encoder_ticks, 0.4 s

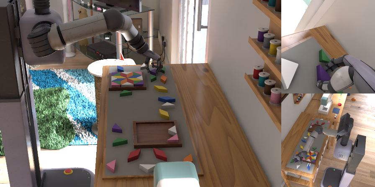R joints 107 -7 54 82 -108 -58 104, 522 145 27, 0 0 -100, 100 -6 0, 26, tips 13 17 105, 20 55 106, 5 56 105, -8 34 55. Torso joints 716. Base. Camera 377 -1762 839, 4 90 -44, 100 -5 -1
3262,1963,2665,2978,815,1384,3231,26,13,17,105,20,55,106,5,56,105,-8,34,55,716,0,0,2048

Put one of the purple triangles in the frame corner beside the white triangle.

3274,1968,2672,2986,824,1380,3226,10,13,23,104,19,54,105,5,52,104,-8,34,53,716,0,0,2048
